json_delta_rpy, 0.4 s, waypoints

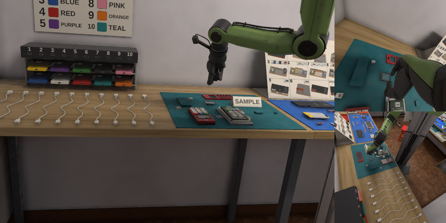R 399 -378 84, -2 16 -99, 29 -94 -16, 9, tips 18 30 106, 18 64 107, 7 44 74, -10 40 66. Base. Camera -59 721 355, 48 -82 -31, -85 -52 7

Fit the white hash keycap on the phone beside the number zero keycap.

{"arm": {"position": {"x": 74.1, "y": -36.2, "z": 22.3}, "rotation": {"roll": -8.4, "pitch": 1.4, "yaw": 24.1}, "grip": 0.09, "thumb": {"thumb_x": -0.1, "thumb_y": -0.8, "thumb_z": 0.1}, "index": {"index_x": -0.1, "index_y": -0.3, "index_z": -0.1}, "middle": {"middle_x": 0.0, "middle_y": -0.6, "middle_z": -0.3}, "ring": {"ring_x": 0.0, "ring_y": 0.1, "ring_z": 0.0}}, "base": {"forward": 0.3, "left": 0.0, "turn_left": 0.0}}
